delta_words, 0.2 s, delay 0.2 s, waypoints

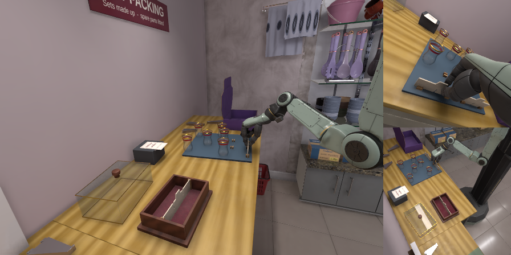R 261 384 822, -13 99 6, -85 -14 50, 0, tips 19 47 149, 22 64 150, 8 53 88, -13 48 78. Camera 441, -2 33 94, 100 6 0

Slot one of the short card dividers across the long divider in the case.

R left 2 up 52 near 1 cw 1t504530486i506470485m500500493r500500494
